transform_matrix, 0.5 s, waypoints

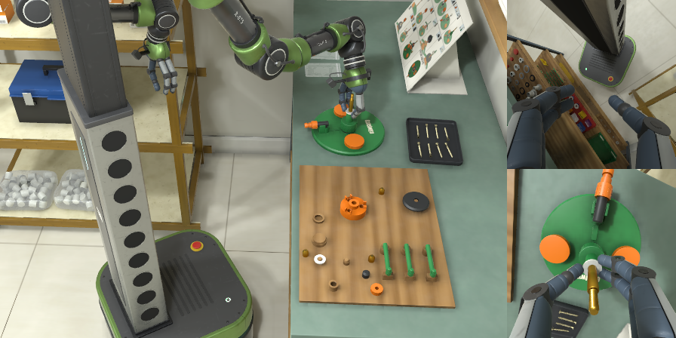R 575 -136 935, 0 2 -100, 10 99 2, 20, tips 0 -20 145, 12 17 146, -12 17 147. L 117 189 961, -9 -39 -92, -24 90 -36, 49, tips 0 34 146, 12 -32 146, -12 -33 147. Base. Camera -351 -1330 2118, 33 64 -69, 89 -46 -1
right matrix: -0.995 0.100 -0.004 0.575 0.100 0.995 0.018 -0.136 0.006 0.018 -1.000 0.935; gripper: 0.020; thumb: 0.000 -0.020 0.145; index: 0.012 0.017 0.146; middle: -0.012 0.017 0.147
left matrix: -0.965 -0.243 -0.094 0.117 -0.189 0.901 -0.392 0.189 0.180 -0.360 -0.915 0.961; gripper: 0.049; thumb: 0.000 0.034 0.146; index: 0.012 -0.032 0.146; middle: -0.012 -0.033 0.147
base: 0.000 0.000 0.000

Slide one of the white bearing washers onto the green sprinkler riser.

right matrix: -0.995 0.100 0.001 0.575 0.100 0.995 0.003 -0.136 0.000 0.003 -1.000 0.934; gripper: 0.028; thumb: 0.000 -0.022 0.145; index: 0.012 0.022 0.147; middle: -0.012 0.023 0.147
left matrix: -0.968 -0.235 -0.092 0.117 -0.181 0.900 -0.395 0.189 0.175 -0.366 -0.914 0.961; gripper: 0.050; index: 0.012 -0.033 0.146
